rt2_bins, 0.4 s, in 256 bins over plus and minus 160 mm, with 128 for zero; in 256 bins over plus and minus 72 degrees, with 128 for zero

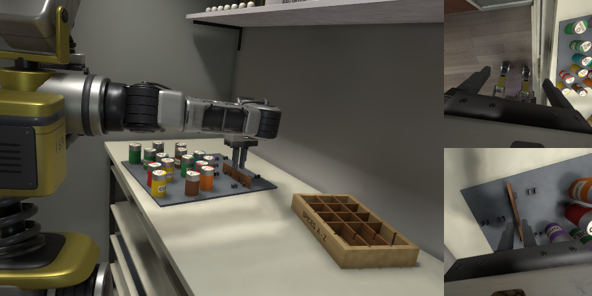R 421 -525 66, 0 0 -100, -40 92 0, 18. L 402 37 272, 0 0 -100, 0 -100 0, 110. Base. Camera -685 -275 444, 95 -16 -27, -14 -99 10

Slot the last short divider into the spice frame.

0 128 128 108 128 128 128 214 128 128 128 128 128 128 0 128 128 128
